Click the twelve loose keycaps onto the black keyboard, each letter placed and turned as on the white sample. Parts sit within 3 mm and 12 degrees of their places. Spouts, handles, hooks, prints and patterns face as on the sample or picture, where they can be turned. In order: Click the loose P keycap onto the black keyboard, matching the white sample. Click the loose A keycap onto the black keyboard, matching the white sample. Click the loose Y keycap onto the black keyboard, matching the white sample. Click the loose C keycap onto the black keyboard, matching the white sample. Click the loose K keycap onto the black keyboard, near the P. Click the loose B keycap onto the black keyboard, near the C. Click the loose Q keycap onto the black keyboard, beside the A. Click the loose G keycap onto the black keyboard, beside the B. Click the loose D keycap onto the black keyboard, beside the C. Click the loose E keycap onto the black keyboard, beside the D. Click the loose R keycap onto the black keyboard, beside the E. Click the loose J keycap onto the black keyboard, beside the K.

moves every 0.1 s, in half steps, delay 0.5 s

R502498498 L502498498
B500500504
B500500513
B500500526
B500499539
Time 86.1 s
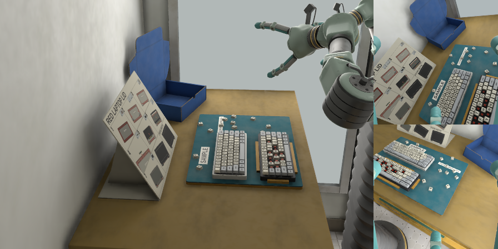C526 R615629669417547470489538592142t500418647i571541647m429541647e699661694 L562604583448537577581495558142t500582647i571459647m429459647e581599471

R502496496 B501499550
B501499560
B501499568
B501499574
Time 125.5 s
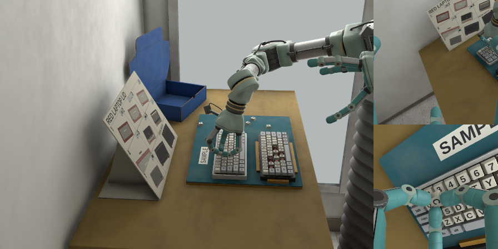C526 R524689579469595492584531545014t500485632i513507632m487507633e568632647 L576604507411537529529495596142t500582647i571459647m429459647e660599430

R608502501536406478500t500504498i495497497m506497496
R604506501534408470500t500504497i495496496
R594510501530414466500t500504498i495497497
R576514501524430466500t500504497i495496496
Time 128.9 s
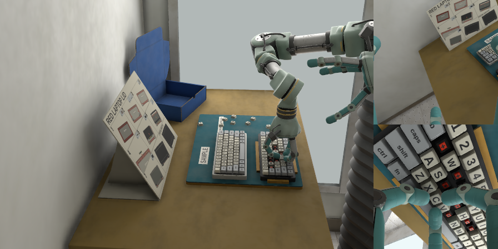C526 R572695580500600500461500592018t500483632i515508633m485508633e567625649 L576604507411537528529495596142t500582647i571459647m429459647e660599430

R500490500
R498492498t500505500i495498500m505498500
R500498500t500504500i495498500m505497499
R502504500t500504500i496497500m505497499
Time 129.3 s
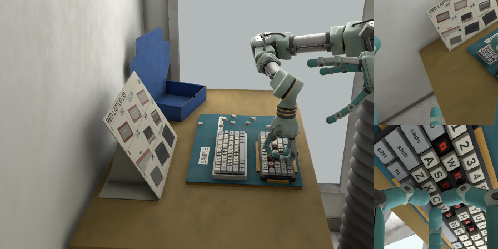C526 R572695580500600500461500592018t500483632i515508633m485508633e567625649 L576604507411537528529495596142t500582647i571459647m429459647e660599430

R502510500t500504500i496497500m505497500
R502524500t500504500i495497500m504498500
R502538500t500505500m504498500
R504540502t500501500i498499499m502499499
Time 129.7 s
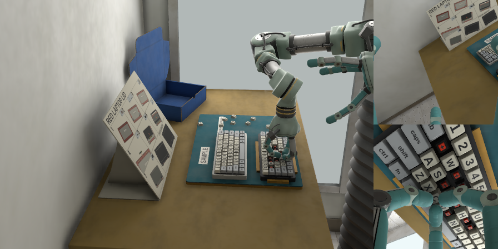C526 R572694580501600500460500592008t500488632i510506633m490506633e567624649 L576604507411537528529495596142t500582647i571459647m429459647e660599430

Rt500503498i495497497m505497497
Rt500504497i493495495m508495495
hold
hold
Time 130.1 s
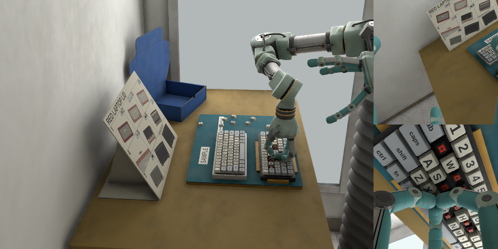C526 R571695580500600500461500592000t500492633i507504633m493504633e567625649 L576604507411537528529495596142t500582647i571459647m429459647e660599430

R504496504t500503500m507496498
R504466506t500499501i498497499m502498500
R498456514500500502500t500492502i506502501m494503502
R490456526498500510500t500487503i511506501m489507502
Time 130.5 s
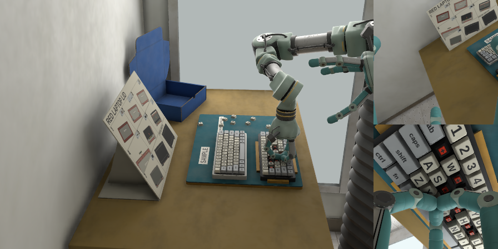C526 R571696579499600499461501592000t500493630i506505630m494504629e567626649 L576604507411537528529495596142t500582647i571459647m429459647e660599430

R478470552496500518500t500488503m489507502
R465478574494500524500t500493501
R451486598496500526500i503502501
R439490612500500528500
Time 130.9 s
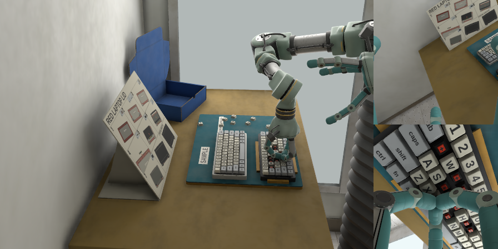C526 R571694580501600500460500592000t500492631i507504631m494503631e567625649 L575605506412537528529495596142t500582647i571459647m429459647e660600430

R435494620504500524500
R433496622506500520500
R433496622508500514500
R431496623508502506500
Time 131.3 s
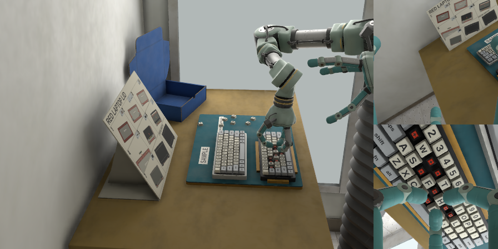C526 R566689589490599497461498592024t500479633i517509632m483510633e570620658 L576604507411537529529495596142t500582647i571459647m429459647e660599430

R431498623508502496500
R429502623506502488500
R429506623504500482500
R429514621500500478500
